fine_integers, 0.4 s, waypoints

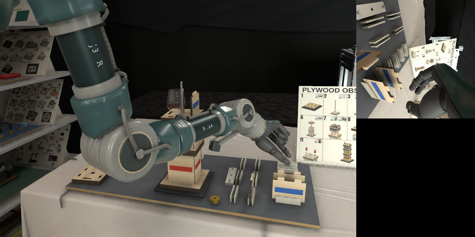R 519 -466 153, 5 -70 -71, 100 8 -1, 20, tips 15 29 124, 24 64 125, 7 64 126, -10 40 66, -21 39 60. Base. Camera -260 -446 498, 90 33 -29, 33 -94 -5
51873,-46649,15308,16763,18252,-6997,1986,1532,2932,12416,2373,6432,12547,683,6405,12553,-987,3979,6596,-2115,3904,5951,0,0,0

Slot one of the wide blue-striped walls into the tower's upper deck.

51968,-46625,10843,17612,17640,-7360,2036,1534,2878,12390,2367,6374,12547,682,6410,12550,-992,3978,6581,-2090,3896,5958,2,2,0
